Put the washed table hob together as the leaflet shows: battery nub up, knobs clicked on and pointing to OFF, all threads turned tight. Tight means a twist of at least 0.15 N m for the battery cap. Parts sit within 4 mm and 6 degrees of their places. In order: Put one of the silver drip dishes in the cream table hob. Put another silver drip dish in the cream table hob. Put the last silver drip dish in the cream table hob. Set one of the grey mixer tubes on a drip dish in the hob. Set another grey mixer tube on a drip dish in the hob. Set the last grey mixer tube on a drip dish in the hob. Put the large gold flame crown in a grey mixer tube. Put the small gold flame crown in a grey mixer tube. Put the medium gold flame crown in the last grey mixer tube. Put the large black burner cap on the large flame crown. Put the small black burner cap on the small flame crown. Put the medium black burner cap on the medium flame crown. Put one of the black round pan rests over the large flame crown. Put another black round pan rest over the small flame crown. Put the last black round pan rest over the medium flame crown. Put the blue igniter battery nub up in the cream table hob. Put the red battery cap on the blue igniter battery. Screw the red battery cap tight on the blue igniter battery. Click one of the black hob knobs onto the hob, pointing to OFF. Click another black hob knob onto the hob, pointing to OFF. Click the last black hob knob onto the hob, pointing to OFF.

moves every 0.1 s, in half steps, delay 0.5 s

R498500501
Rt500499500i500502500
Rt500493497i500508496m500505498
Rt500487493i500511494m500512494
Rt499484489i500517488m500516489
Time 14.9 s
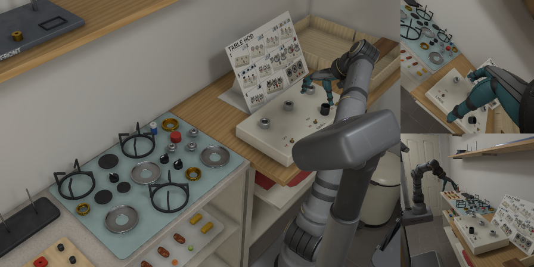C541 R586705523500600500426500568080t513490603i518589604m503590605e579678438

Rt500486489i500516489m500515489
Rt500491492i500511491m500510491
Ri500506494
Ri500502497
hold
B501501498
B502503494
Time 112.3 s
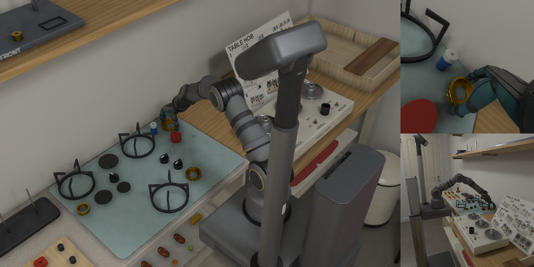C541 R463780583500600499428500569065t513501604i518580606m503579605e514690509

R502388499500502500500
R505388497
R513404495500504500500
R517426494500504500500
R515456495
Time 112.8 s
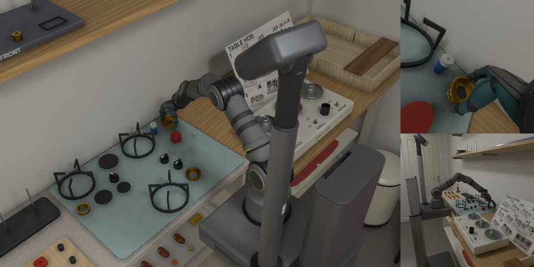C541 R463774583500600500428500569063t513503605i518580606m503579605e514687507

hold
hold
R500500500
hold
hold
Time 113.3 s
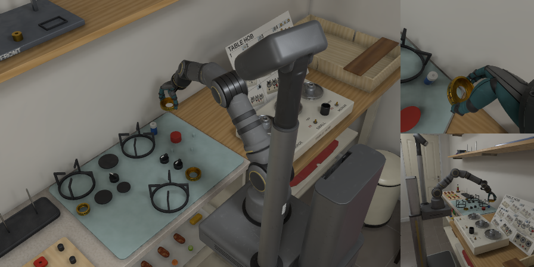C541 R464752582500600500429500571063t513503605i518579606m503579605e516678499

B496497500
B488491500
B479484500
B471478500
B464472500
B457467500
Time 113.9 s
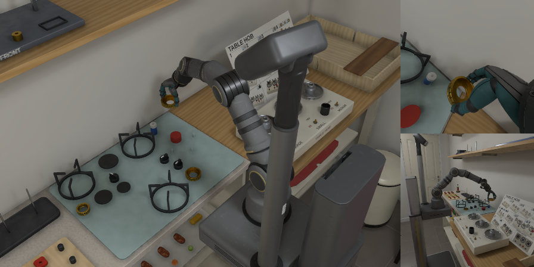C541 R465750581500600500429500571063t513503605i518579606m503579605e517677498

B452463500
B448461499
B446459499
B446458500
B447459500
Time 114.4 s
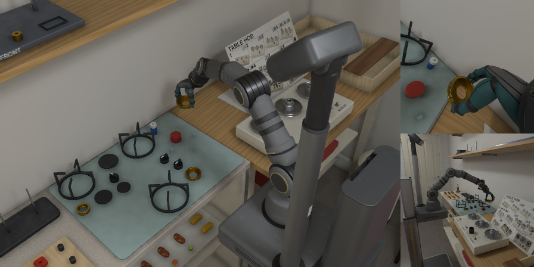C541 R486750579500600500429500571063t513503605i518579606m503579605e538677496

B448461500
B452463500
B457467500
B463472500
B470477500
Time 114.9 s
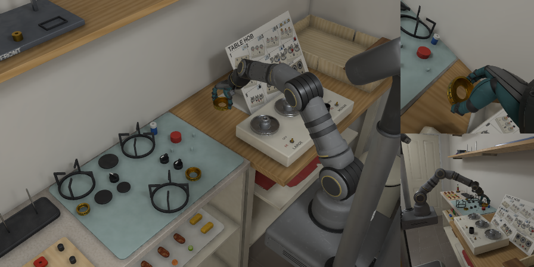C541 R518750576500600500429500571063t513503605i518579606m503579605e566677493

B478483500
B487490500
hold
hold
hold
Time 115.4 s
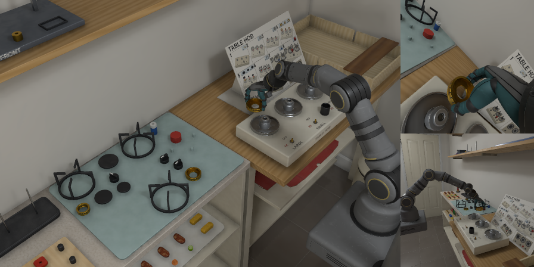C541 R549749572500600500429500571063t513503605i518579606m503579605e600677489

hold
hold
hold
R503504480
R508508462
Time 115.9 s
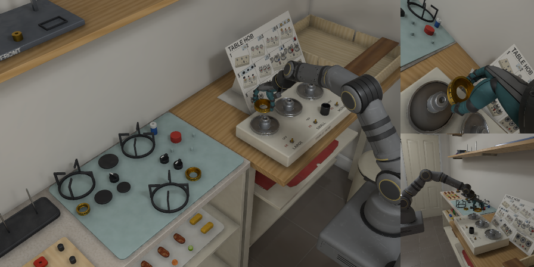C541 R553750572500600500429500571063t513503605i518579606m503579605e605677488

R509510448t499517499m502493499
R510512450
R508514462
R505516479
R501516497
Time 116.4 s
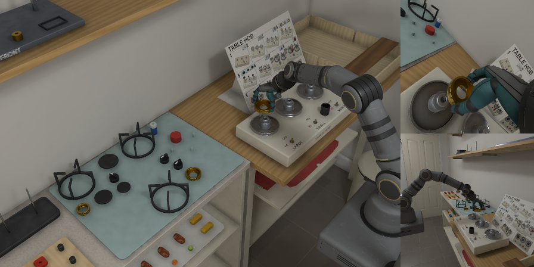C541 R553750569500600500430500571063t513503605i518579606m503579605e605675486

R499516507
R499514512t502518499m500493500
R499510512
R500510509
R499508507
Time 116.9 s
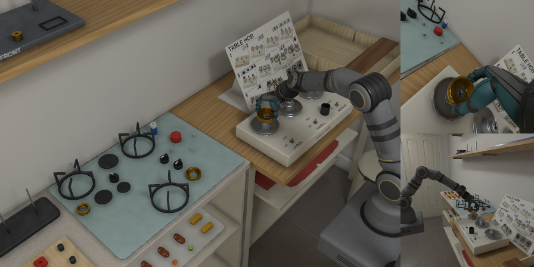C541 R555754561500600500429500571063t512503604i518579606m504579605e607672483

R500506504
hold
R500502500
hold
hold
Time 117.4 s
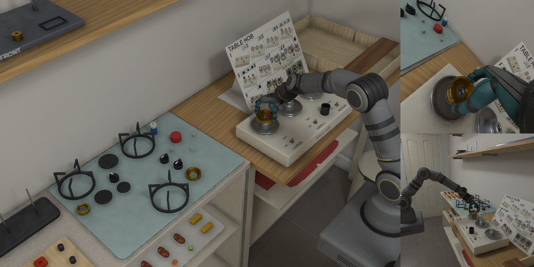C541 R554757563500600500429500571063t513503604i518579606m503579605e607673485

hold
R500504500
R502510499
R502510499
hold
hold
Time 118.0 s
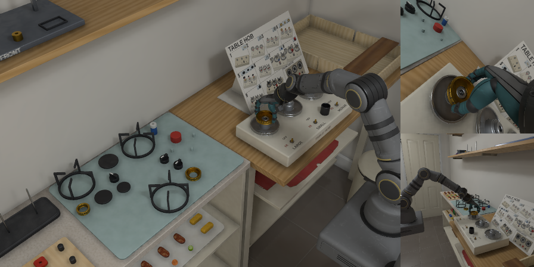C541 R554757564500600500429500571063t513503604i518579606m503579605e606674486

Rt501513500i499492501m500495500
Rt500504500i500497500m500498500
Rt500499500i500501500m500501500
R501500502t500499500i500501500m500501500
Rt500498500i500502500m500502500
Rt500498500i500502500m500502500
Rt500493500i500504500m500505500
Rt500490499i500508498m500508500
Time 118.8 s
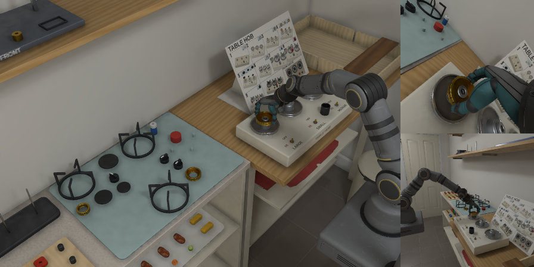C541 R554759563500600500429500571066t513502604i518581606m503580605e606674486

Ri500505498m500505500
Ri499501499
Rt500499500
hold
hold
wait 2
